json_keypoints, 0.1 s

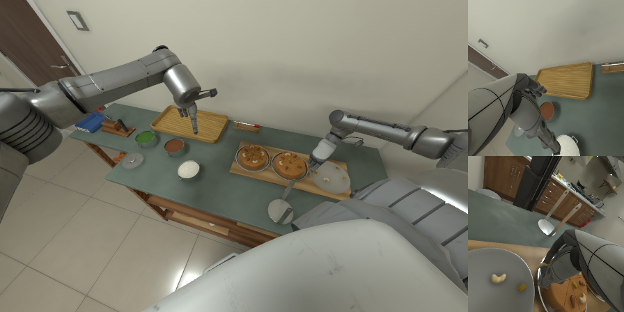R 323 -578 882, 0 1 -100, -21 98 1, 0, tips 18 40 122, 19 63 123, 7 48 68, -11 46 60. L 663 -122 1090, 0 0 -100, -100 0 0, 104, tips 9 10 133, 25 -112 135, 7 -113 135, -11 -113 131. Base. Camera 123 -39 1507, 56 -28 -78, -46 -89 0
{"right": {"points": [323.8, -578.4, 1001.5, 325.6, -587.5, 881.5, 321.4, -567.9, 881.6], "thumb": [18.0, 40.0, 121.8], "index": [19.2, 62.6, 122.9], "middle": [7.2, 47.6, 68.2], "ring": [-10.7, 45.7, 60.5]}, "left": {"points": [663.3, -121.9, 1209.8, 601.3, -121.6, 1089.9, 725.0, -121.6, 1089.7], "thumb": [8.8, 9.9, 133.1], "index": [24.9, -112.5, 134.8], "middle": [6.5, -112.6, 135.3], "ring": [-11.4, -113.2, 131.3]}, "base": [0.0, 0.0, 0.000]}

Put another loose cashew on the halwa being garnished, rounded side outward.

{"right": {"points": [337.1, -556.3, 1001.2, 341.0, -564.4, 881.2, 332.0, -546.6, 881.3], "thumb": [18.8, 45.3, 120.1], "index": [19.2, 58.8, 121.7], "middle": [7.2, 47.6, 68.1], "ring": [-10.7, 45.0, 60.9]}, "left": {"points": [663.5, -121.7, 1209.6, 601.5, -121.6, 1089.7, 725.2, -121.6, 1089.5]}, "base": [0.0, 0.1, 0.000]}
